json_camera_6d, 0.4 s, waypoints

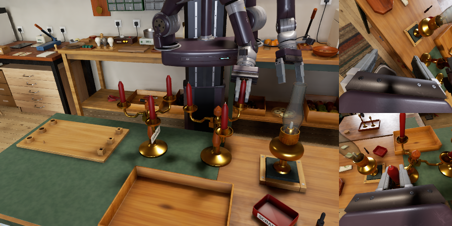R 259 -57 890, -23 89 -40, -96 -13 24, 23. L 482 -128 986, 6 100 -8, -91 2 -42, 94. Base. Camera 633, -5 -87 -49
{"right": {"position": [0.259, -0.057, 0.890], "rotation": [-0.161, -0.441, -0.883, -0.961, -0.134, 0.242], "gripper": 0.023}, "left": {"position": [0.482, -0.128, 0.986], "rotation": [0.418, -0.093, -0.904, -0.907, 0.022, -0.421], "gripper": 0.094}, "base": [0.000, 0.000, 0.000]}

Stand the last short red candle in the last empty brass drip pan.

{"right": {"position": [0.258, -0.052, 0.893], "rotation": [-0.159, -0.436, -0.886, -0.961, -0.136, 0.240], "gripper": 0.000}, "left": {"position": [0.482, -0.128, 0.985], "rotation": [0.417, -0.093, -0.904, -0.907, 0.023, -0.421], "gripper": 0.094}, "base": [0.000, 0.000, 0.000]}
